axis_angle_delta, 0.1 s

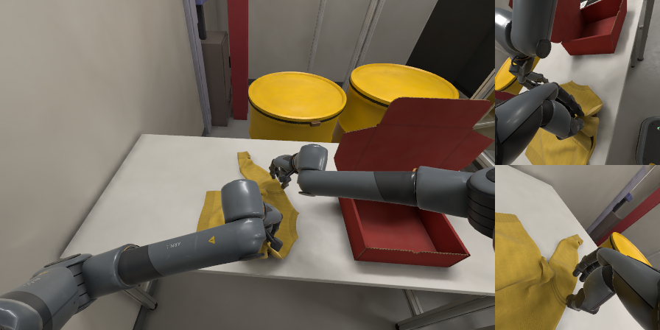R 650 -45 65, 1 0 -100, 85 53 1, 36, tips 17 20 124, 26 74 125, 6 73 125, -15 73 121. L 394 0 122, -20 13 -97, -80 55 23, 0, tips 16 -42 122, 24 -57 124, 6 -56 123, -13 -53 121. Base. Head 7 46. Camera 130 9 669, 69 8 -72, 12 -99 0

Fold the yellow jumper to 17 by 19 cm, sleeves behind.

right position: -0.4 -0.8 1.1; rotation: -0.14 0.30 0.94 0.3; gripper: 3.7; thumb: 0.0 0.0 0.0; index: 0.0 -0.1 0.0; middle: 0.0 0.0 0.0; ring: 0.0 0.1 0.0
left position: 2.0 0.2 0.1; rotation: -0.32 -0.52 0.79 2.2; thumb: 0.2 -0.9 -0.3; index: -0.1 0.8 -0.3; middle: 0.0 0.2 -0.1; ring: 0.0 0.0 0.0
base: 0.0 0.0 0.0
